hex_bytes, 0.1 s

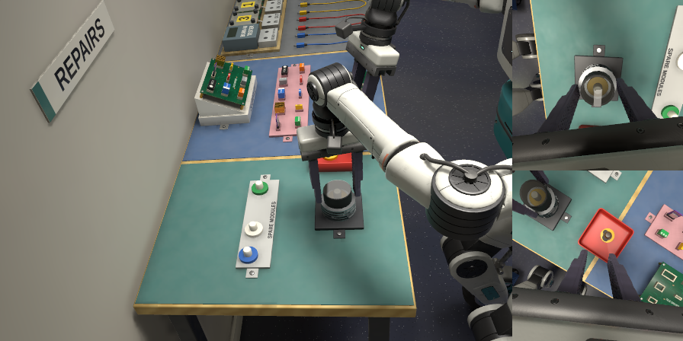R 118 645 886, -27 96 -8, -30 0 95, 38. L 53 711 709, 0 100 0, -100 0 -8, 68. Camera 773, -11 66 75, 99 16 0

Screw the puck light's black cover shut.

800800800800800800B4780080080080080080077A
